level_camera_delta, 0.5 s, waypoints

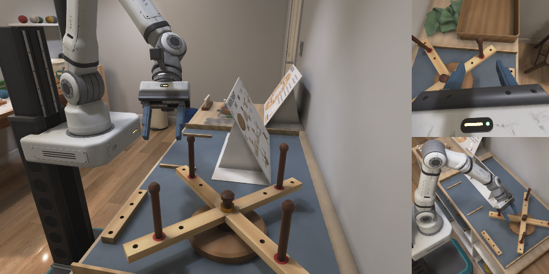R -95 215 527, -2 70 -71, -100 0 3, 60. Base. Camera 480, 0 39 92, 100 1 0

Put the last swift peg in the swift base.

done
